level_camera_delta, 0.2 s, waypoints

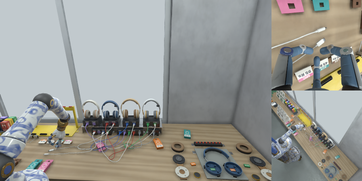R -657 742 901, -42 90 -13, -67 -21 72, 21, tips 0 -19 133, 16 9 133, -16 10 133. Base. Camera 784, -1 33 94, 100 4 0

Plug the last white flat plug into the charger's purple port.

R481527496500502500501t500500500i500500500m499500500 B500500500
